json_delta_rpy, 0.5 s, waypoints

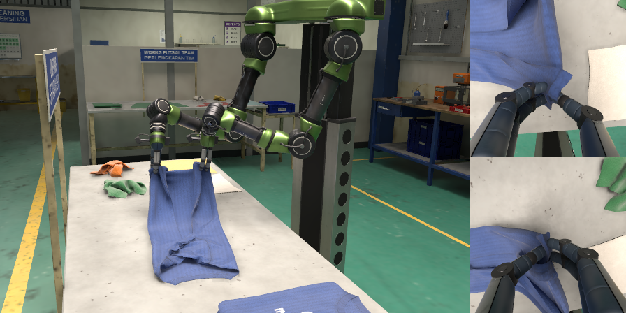R 583 -256 976, 4 -10 -99, -49 -87 7, 1, tips 0 -10 144, 12 7 146, -12 9 145. L 410 -175 976, 10 -9 -99, -49 -87 2, 1, tips 0 11 145, 12 -8 145, -12 -7 146. Base. Camera 1435 1236 1441, -63 -74 -23, -77 64 1

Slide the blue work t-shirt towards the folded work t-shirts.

{"right": {"position": {"x": -0.6, "y": -1.2, "z": 0.0}, "grip": 0.00, "thumb": {"thumb_x": 0.0, "thumb_y": 23.0, "thumb_z": -12.7}, "index": {"index_x": 0.0, "index_y": -19.1, "index_z": -9.5}, "middle": {"middle_x": 0.0, "middle_y": -17.5, "middle_z": -8.1}}, "left": {"position": {"x": -1.0, "y": -1.1, "z": -0.7}, "rotation": {"roll": -0.3, "pitch": 0.0, "yaw": 0.0}, "grip": 0.00, "thumb": {"thumb_x": 0.0, "thumb_y": -25.6, "thumb_z": -14.5}, "index": {"index_x": 0.0, "index_y": 17.2, "index_z": -8.0}, "middle": {"middle_x": 0.0, "middle_y": 19.4, "middle_z": -9.8}}, "base": {"forward": 11.8, "left": 21.0, "turn_left": 0.0}}
